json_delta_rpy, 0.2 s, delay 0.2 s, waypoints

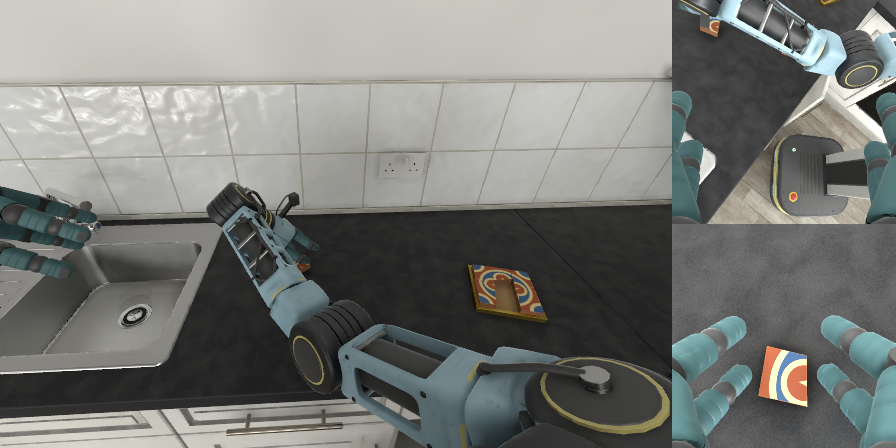R 618 -325 60, 4 -64 -77, -100 -5 0, 46, tips 19 -31 131, 19 31 131, -19 32 131, -19 -31 131. L 519 23 310, -21 -75 -63, -94 -3 34, 112, tips 19 66 131, 19 -66 131, -19 -66 131, -19 66 131. Base. Camera 125 -53 520, 65 -49 -58, -60 -80 0

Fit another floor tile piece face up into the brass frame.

{"right": {"position": {"x": 0.1, "y": -1.0, "z": -23.0}, "rotation": {"roll": -0.1, "pitch": 0.2, "yaw": 0.3}, "grip": 0.47, "thumb": {"thumb_x": 0.0, "thumb_y": -3.0, "thumb_z": 0.0}, "index": {"index_x": 0.0, "index_y": 3.0, "index_z": 0.0}, "middle": {"middle_x": 0.0, "middle_y": 3.0, "middle_z": 0.0}, "ring": {"ring_x": 0.0, "ring_y": -4.0, "ring_z": 0.0}}, "left": {"position": {"x": -0.3, "y": -1.0, "z": 0.0}, "rotation": {"roll": 0.0, "pitch": -0.1, "yaw": 0.0}}, "base": {"forward": -0.1, "left": 0.2, "turn_left": 0.0}}
